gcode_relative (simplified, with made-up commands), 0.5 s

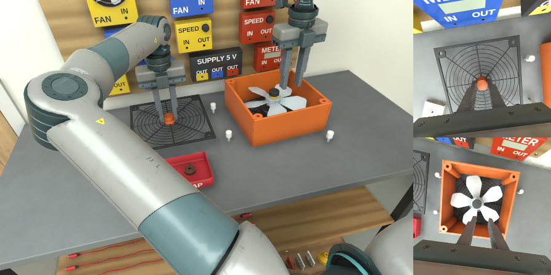R 616 -28 144, 1 0 -100, 5 -100 0, 35. L 685 330 58, 0 0 -100, -2 -100 0, 31. Base. Camera 3 355 546, 74 -15 -66, -24 -97 -5

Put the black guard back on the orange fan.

T1 G91 G1 X-87.4 Y-54.9 Z-41.7
T2 G91 G1 X-8.3 Y-96.2 Z57.8 A-0.1 B0.1 C1.2 S0.0
